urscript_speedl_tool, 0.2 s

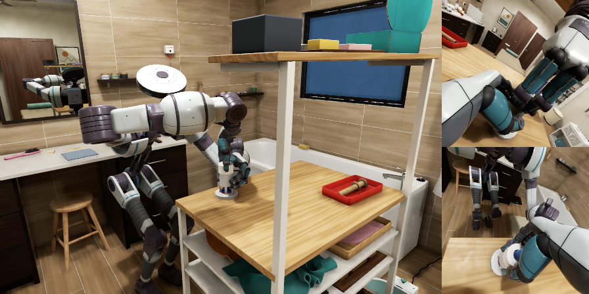R 10 390 1079, 0 98 -20, -8 20 98, 53, tips 21 21 153, 30 94 154, 6 94 154. L 16 453 1079, -57 40 -71, -78 0 63, 45, tips 22 -24 153, 30 -89 155, 6 -91 154. Camera 519, -1 28 96, 100 2 0

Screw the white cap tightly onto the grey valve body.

speedl(in_tool([-0.008, 0.007, 0.002, 0.00, 0.39, 1.99]), a=5) # right
rq_move(173) # right
set_thumb([0.000, 0.000, 0.000]) # right
set_index([0.000, 0.000, 0.000]) # right
set_middle([0.000, 0.000, 0.000]) # right
speedl(in_tool([0.000, 0.000, 0.000, 0.00, 0.00, 0.00]), a=5) # left
rq_move(189) # left
set_thumb([0.000, 0.000, 0.000]) # left
set_index([0.000, 0.000, 0.000]) # left
set_middle([0.000, 0.000, 0.000]) # left
